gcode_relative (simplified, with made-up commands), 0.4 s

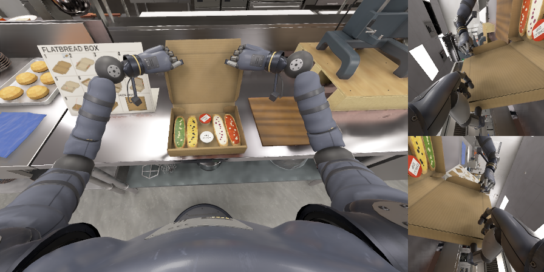R 653 -170 233, 87 20 -45, -9 96 25, 30, tips 14 15 107, 16 78 108, 6 44 74, -10 40 66, -21 39 60. L 659 86 235, 86 -25 -45, 14 95 -26, 30, tips 14 -16 107, 16 -78 108, 6 -44 74, -10 -40 66, -21 -39 60. Base. Head -4 57. Camera 120 -5 538, 54 -4 -84, -7 -100 0

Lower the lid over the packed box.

T1 G91 G1 X-8.4 Y-1.0 Z3.7 A7.0 B-3.6 C5.4 S28.3
T1 M100 (thumb) 1.3 0.9 -0.3
T2 G91 G1 X-8.2 Y1.7 Z3.8 A-6.8 B-3.4 C-4.9 S28.5
T2 M100 (thumb) 2.0 0.7 0.3
